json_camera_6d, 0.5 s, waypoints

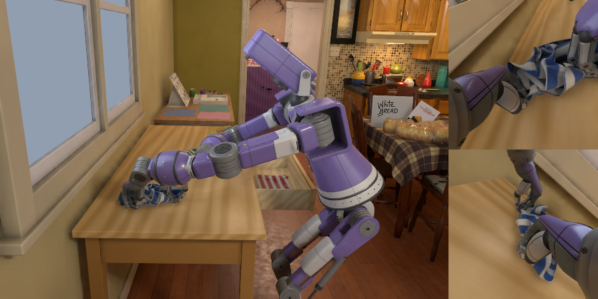R -190 198 1472, -9 95 30, -99 -7 -7, 5, tips 16 39 122, 21 57 124, 4 61 124, -13 59 122. L -335 213 1408, -6 93 36, 59 32 -74, 4, tips 16 -42 121, 21 -59 124, 4 -62 124, -13 -61 122. Base. Camera 1450, 2 -95 -30
{"right": {"position": [-0.190, 0.198, 1.472], "rotation": [0.050, 0.301, -0.952, -0.995, -0.073, -0.075], "gripper": 0.005, "thumb": [0.016, 0.039, 0.122], "index": [0.021, 0.057, 0.124], "middle": [0.004, 0.061, 0.124], "ring": [-0.013, 0.059, 0.122]}, "left": {"position": [-0.335, 0.213, 1.408], "rotation": [0.806, -0.162, 0.569, 0.588, 0.325, -0.741], "gripper": 0.004, "thumb": [0.016, -0.042, 0.121], "index": [0.021, -0.059, 0.124], "middle": [0.004, -0.062, 0.124], "ring": [-0.013, -0.061, 0.122]}, "base": [0.000, 0.000, 0.000]}

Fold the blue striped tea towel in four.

{"right": {"position": [-0.191, 0.201, 1.473], "rotation": [0.049, 0.302, -0.952, -0.995, -0.070, -0.074], "gripper": 0.009, "thumb": [0.015, 0.034, 0.124], "index": [0.021, 0.059, 0.125], "middle": [0.004, 0.060, 0.124], "ring": [-0.013, 0.057, 0.122]}, "left": {"position": [-0.335, 0.217, 1.408], "rotation": [0.806, -0.159, 0.569, 0.588, 0.318, -0.744], "gripper": 0.011, "thumb": [0.015, -0.034, 0.124], "index": [0.021, -0.061, 0.125], "middle": [0.004, -0.062, 0.125], "ring": [-0.013, -0.058, 0.122]}, "base": [0.000, 0.000, 0.000]}
